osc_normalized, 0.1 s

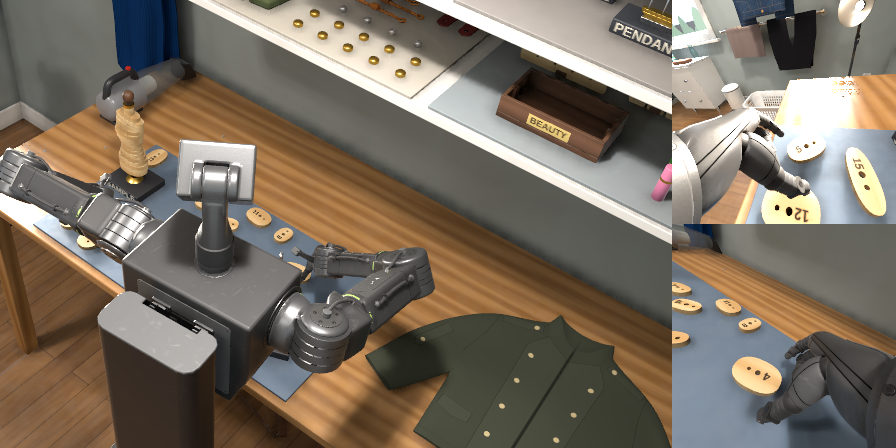R 539 60 67, -6 40 -91, 99 15 0, 51, tips 13 -4 104, 13 83 105, 5 37 62, -9 33 55, -18 32 50. L 339 641 84, 45 22 -86, 43 -90 0, 45, tips 13 1 105, 13 -78 105, 5 -36 62, -8 -34 55, -18 -33 50. Base. Camera -721 -552 1596, 66 29 -70, 50 -86 11

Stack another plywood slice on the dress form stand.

[0.000, 0.000, 0.000, 0.000, 0.000, 0.000, -0.29, 0.000, 0.000, 0.000, 0.000, 0.000, 0.000, 0.000, 0.000, 0.000, 0.000, 0.000, 0.000, 0.000, 0.000, 0.000, -0.007, 0.022, -0.029, -0.003, -0.001, 0.006, -0.13, 0.000, 0.000, 0.000, 0.000, 0.000, 0.000, 0.000, 0.000, 0.000, 0.000, 0.000, 0.000, 0.000, 0.000, 0.000, 0.000, 0.000, 0.000]
